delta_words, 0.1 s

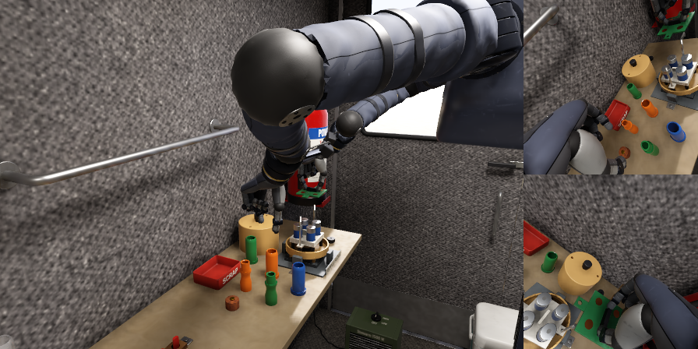R 144 348 1084, 0 100 0, -87 0 49, 16, tips 15 24 124, 15 66 125, 7 45 63, -10 42 56, -22 42 51. L 9 328 770, 0 100 0, 52 0 -86, 29, tips 15 -17 124, 15 -77 125, 6 -44 74, -10 -40 66, -21 -39 60. Base. Camera 1305, 0 27 96, 100 2 0

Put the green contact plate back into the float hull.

R left 14 up 5 near 50 tipaway 0 close 15t501514497i502487497m500500500r500500500l500500500 L right 0 open 1t500500500i500500500m500500500r500500500l500500500 B500500500
